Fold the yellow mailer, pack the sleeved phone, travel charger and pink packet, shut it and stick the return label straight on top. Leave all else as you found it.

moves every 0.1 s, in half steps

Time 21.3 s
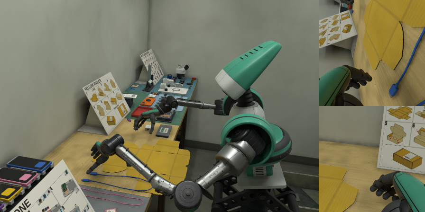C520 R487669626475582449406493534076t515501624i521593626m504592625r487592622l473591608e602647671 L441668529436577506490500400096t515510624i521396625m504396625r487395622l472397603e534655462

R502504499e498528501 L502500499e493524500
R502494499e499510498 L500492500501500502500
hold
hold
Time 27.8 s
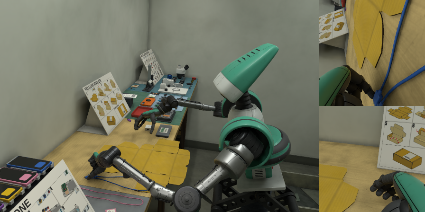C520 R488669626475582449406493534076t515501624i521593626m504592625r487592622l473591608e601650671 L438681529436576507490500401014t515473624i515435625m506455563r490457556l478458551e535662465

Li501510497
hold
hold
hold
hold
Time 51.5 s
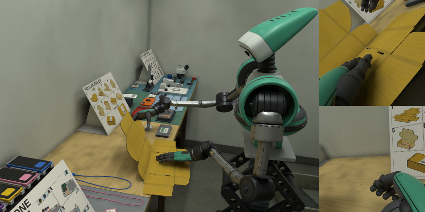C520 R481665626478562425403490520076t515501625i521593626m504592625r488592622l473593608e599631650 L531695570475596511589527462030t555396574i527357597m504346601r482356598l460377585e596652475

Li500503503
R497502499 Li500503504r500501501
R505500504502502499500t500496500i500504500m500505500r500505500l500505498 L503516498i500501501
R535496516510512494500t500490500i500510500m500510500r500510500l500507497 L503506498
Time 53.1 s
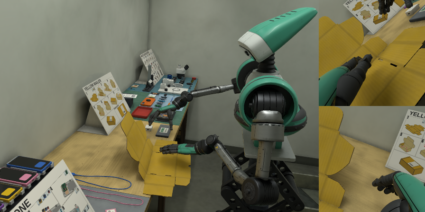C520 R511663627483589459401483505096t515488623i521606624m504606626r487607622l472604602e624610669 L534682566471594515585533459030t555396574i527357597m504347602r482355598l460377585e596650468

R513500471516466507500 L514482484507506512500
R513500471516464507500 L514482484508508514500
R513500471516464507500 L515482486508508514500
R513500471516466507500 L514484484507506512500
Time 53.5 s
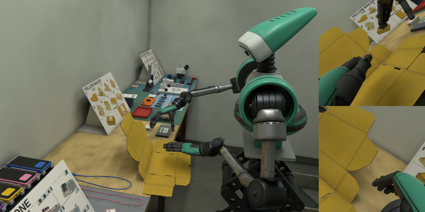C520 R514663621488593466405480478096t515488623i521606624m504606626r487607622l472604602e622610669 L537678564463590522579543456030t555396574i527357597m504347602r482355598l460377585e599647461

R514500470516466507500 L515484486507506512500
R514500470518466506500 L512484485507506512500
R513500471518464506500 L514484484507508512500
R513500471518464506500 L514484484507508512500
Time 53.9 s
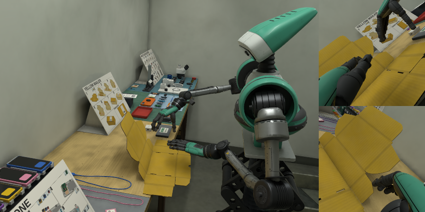C520 R517663616491596475414480453096t515488623i521606624m504606626r487607622l472604602e620611669 L539674561457586528573552455030t555396574i527357597m504347602r482355598l460377585e601643454

R513500471516466507500 L514484484507506512500
R514500470516466507500 L512482485507506512500
R514500470516466507500 L515484486507506512500
R514500470516466507500 L515484486506508513500
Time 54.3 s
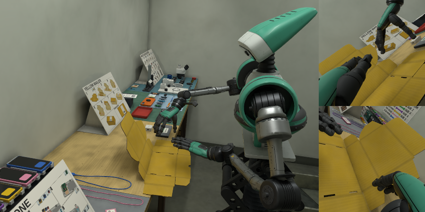C520 R520663610491598484429483432096t515488623i521606624m504606626r487607622l472604602e617613668 L542671558451580535566560455030t555396574i527357597m504347602r482355598l460377585e604639449

R512500474516468507500 L513486487507506512500
R508498483509480504500 L506490491504504507500
hold
hold
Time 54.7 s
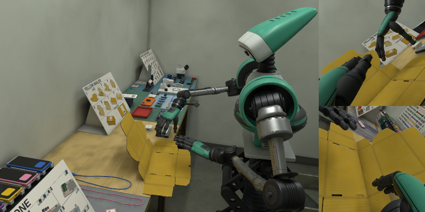C520 R521663607491599489438485423096t515488623i521606624m504606626r487607622l472604602e615614667 L543669557448577538562564455030t555396574i527357597m504347602r482355598l460377585e605636445

hold
Lt501500500i500500501
Lt513510506i500506507m500503503r500502502
Lt523535522i499517516m501514512r501526518l501510509
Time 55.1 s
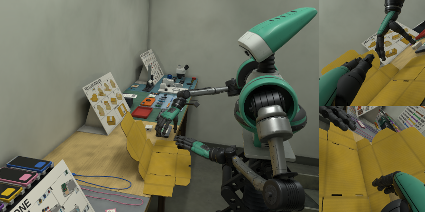C520 R521663607491599489438485423096t515488623i521606624m504606626r487607622l472604602e615614667 L543669557448577538562564455032t562401577i527360601m504348604r482357599l460377585e605636445

Lt511565540i498525521m502529519r504577517l507547519
Lt475587545i497531520m502540519r507598480l516578498
Lt445583530r507574451l516570469
Lt450551512m500519504r504529452l519534458
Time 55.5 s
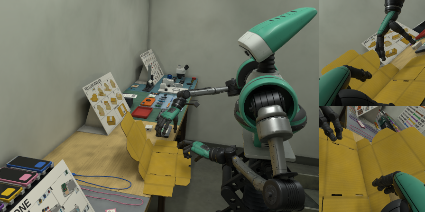C520 R521663607491599489438485423096t515488623i521606624m504606626r487607622l472604602e615614667 L543669557448577538562564455088t538494626i524394624m506389625r490459579l476459577e605636445

Lt471529498m500507501r501504478l509506476
Lt488512497r500500497l500500492
R499502494502496499500 Lt492506498r500500498l500500497
R492506472504482500500 Ll500500497
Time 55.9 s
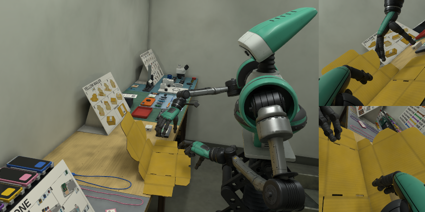C520 R521664606491599489439486422096t515488623i521606624m504606626r487607622l472604602e614614667 L543669557448577538562564455096t517512623i523396625m506394625r490460567l478461561e605636445

R485510448504468500500 Lr500500498
R481512434506460499500
R480512433506460499500 L500500500
R481512434506460499500
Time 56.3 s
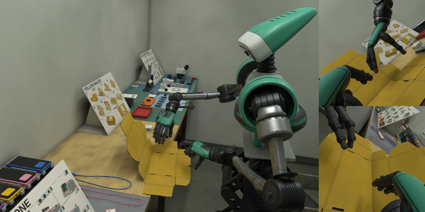C520 R517666594495599491462490408096t515488623i521606624m504606626r487607622l472605602e603622660 L543669557448577538562564455096t515512623i523396625m506394625r490460566l478461560e605637445

R484512435506460499500
R484512435506460499500
R483512433506460499500
R481512434506460499500
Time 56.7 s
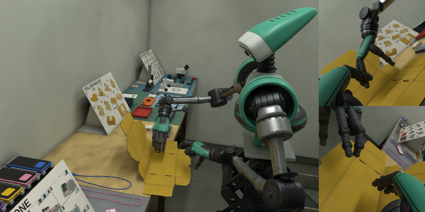C520 R514669580498600495490495401096t515488623i521606624m504606626r487607622l472605602e588625650 L543669557448577538562564455096t515512623i523396625m506394625r490460566l478461560e605637445

R481512434506460499500
R481514439507460500500
R483518445507464500500
R481530465504478500500
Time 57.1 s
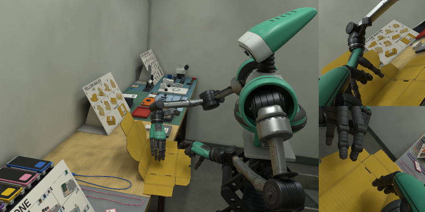C520 R510672569500600499516499401096t515488623i521606624m504606626r487607622l472605602e575625637 L543669557448577538562564455096t515512623i523396625m506394625r490460566l478461560e605637445

R479540485
R478540499
R476532503500504500500
R474518507500508500500
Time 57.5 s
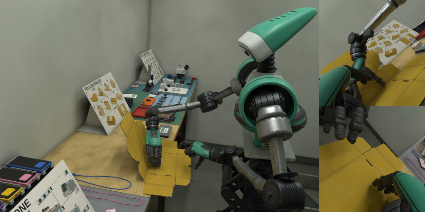C520 R506680568501600500516499401096t515488623i521606624m504606626r487607622l472605602e572626630 L543669557448577538562564455096t515512623i523396625m506394625r490460566l478461560e605637445

R472506508501512502500
R473500510499514503500
R476498510499512503500e494490501
R485500507500508500500
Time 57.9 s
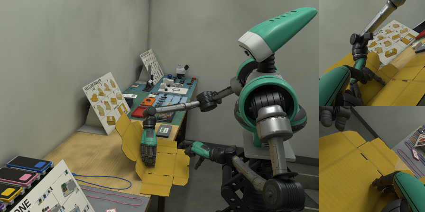C520 R500680570499600499508499400096t515488623i521606624m504606626r487607622l472605602e570625629 L543669557448577538562564455096t515512623i523396625m506394625r490460566l478461560e605636445

L500500500
R500500500
hold
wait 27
R501500497
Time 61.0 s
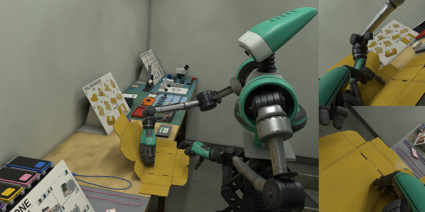C520 R500680570500600500507500400096t515488623i521606624m504606626r487607622l472605602e570624629 L543669557448577538562564455096t515512623i523396625m506394625r490460566l478461560e605636445

R506500482
R509502464
R504502453
R496500451
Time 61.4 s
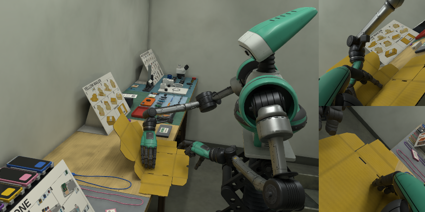C520 R501681564500600500507500400096t515488623i521606624m504606626r487607622l472605602e569625627 L543669557448577538562564455096t515512623i523396625m506394625r490460566l478461560e605636445

R485498467
R477498489500504500500
R473500502
R475500506498504501500
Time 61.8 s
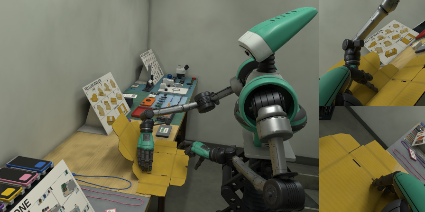C520 R497681560500600500506500400096t515488623i521606624m504606626r487607622l472605602e566624622 L543669557448577538562564455096t515512623i523396625m506394625r490460566l478461560e605636445

R484500505
hold
hold
R500500500
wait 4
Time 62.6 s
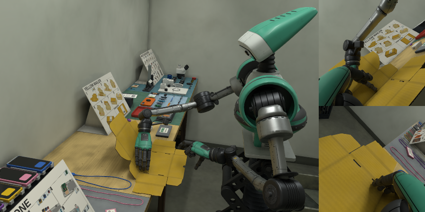C520 R495681561500600499505499400096t515488623i521606624m504606626r487607622l472605602e565623621 L543669557448577538562564455096t515512623i523396625m506394625r490460566l478461560e605636445

hold
hold
hold
hold
hold
Rt499501500
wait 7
Rt500501500
Rt500502500
Rt500504500
R500498500t500502501
Rt500498500
hold
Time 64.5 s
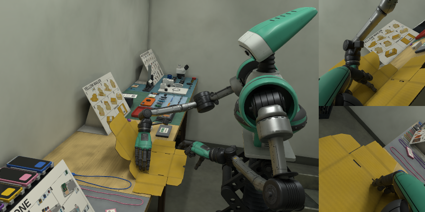C520 R495680561500600499505499400096t515489623i521606624m504606626r487607622l472605602e565623621 L543669557448577538562564455096t515512623i523396625m506394625r490460566l478461560e605636445

R500500500
Rt500499500
hold
R505496504 L499502503501502502500t500491502i500504501m500504500
R520484514501502502500 L499508506503508505500t500486502i500510501m500510500
R534478529501508502500 L499514510506514506500t500485501i500511500m500512500
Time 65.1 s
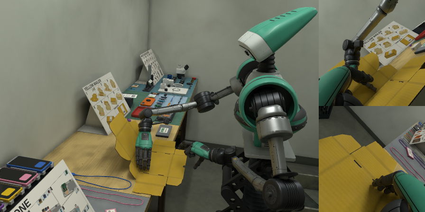C520 R497679562499600499504499400096t515488623i521606624m504606626r487607622l472605602e566624623 L543670558448576539560565454090t515505625i523401626m506398625r490460566l478461560e604636445

R536482548501516502500 L498516513506516506500t500489500m500512500
R534488559501522502500 L498516513506516506500t500491499i501507499m500512500
R530490564500526504500 L497516511506516506500t500496500i501510500m500512500
R530490564500526504500 L499518510506514506500t500495500i500505500m500505500
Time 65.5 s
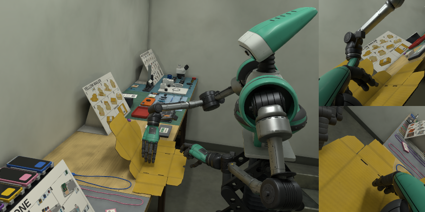C520 R503676573497600500490500400096t515488623i521606624m504606626r487607622l472605602e577626637 L543673560450572548552570451064t515492624i524413626m506414625r490460566l478461560e602636445

R530492564500526504500e557496566 L499520510505512504500i500505500m500504500
R530492564502526503500 L500518512505510504500t500495500i500501500
R530492564502526503500 L499518510505506504500t500501500m500501500
R530490564500526504500 L501518509t500497500i500502500m500502500
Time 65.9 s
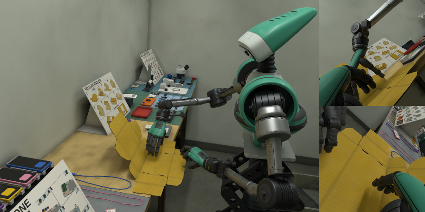C520 R509674586494600502472500404096t515488623i521606624m504606626r487607622l472605602e589625650 L542676563451568554546573450056t515488625i524417626m506417625r490460566l478461560e600637446

R531490566500526504500 L501520509502500503500t500501500i500501500m500501500
R529492562502524503500 L501520509505500504500
R526494557502524503500 L499518510505500504500t500501500
R520502544502520503500 L496514509504500502500
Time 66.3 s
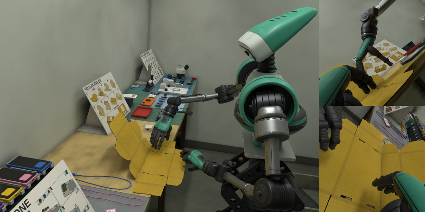C520 R515673599491599504455500411096t515488623i521606624m504606626r487607622l472605602e601622659 L542680565449565556544576452056t515489625i524418626m506418625r490460566l478461560e598639449

R512516528 L492510510
R504528514 L487506510501500502500
R500534504499500498500 L482502509
R499532498 L479498508
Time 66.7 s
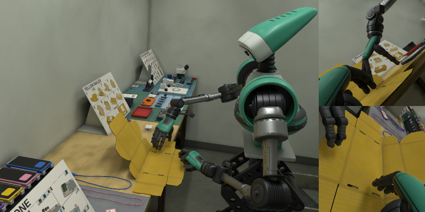C520 R516677603490599505451500413096t515488623i521606624m504606626r487607622l472605602e604621660 L540682567448564557543577453056t515489625i524418626m506418625r490460566l478461560e597641451

R499532498 L477498509
R500534500 L478498511
R500534500 L478498511
R501534502 L482498509
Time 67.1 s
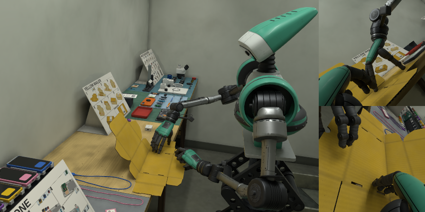C520 R516682602489599503451498413096t515488623i521606624m505605624r487607622l472605602e605623659 L536681569448564557543577453056t515489625i524418626m506418625r490460566l478461560e595642453

R502534503m499502501 L487500506
R502532503
hold
Rm499504502
